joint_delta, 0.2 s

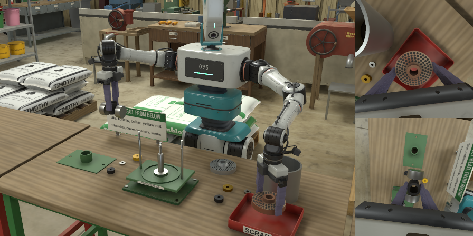R joints 106 42 -87 82 100 -105 -52, 516 -259 299, 0 0 -100, -100 -5 0, 40. L joints 87 48 -101 49 98 -79 -41, 569 474 78, 0 -1 -100, 66 75 0, 120. Torso joints 385. Base. Camera 1768 793 879, -80 -47 -37, -50 87 -1

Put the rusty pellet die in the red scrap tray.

R504503503504502496502490 L507508500514498496506490 T501 B500500500
